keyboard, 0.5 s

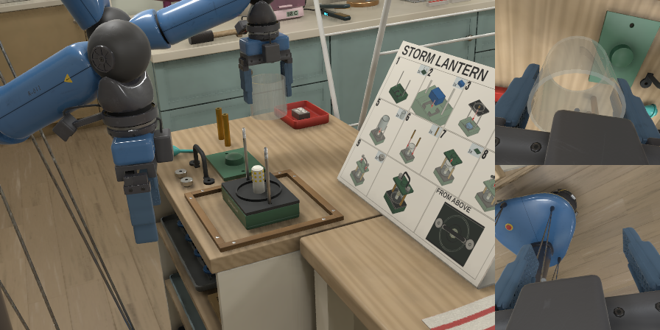R -165 379 720, 1 100 0, 10 -1 -99, 94. L 13 385 1249, 0 100 1, -94 0 -34, 80. Base. Camera 539, -3 40 92, 100 8 0

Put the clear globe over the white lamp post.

L> d2 r40 s107 x11
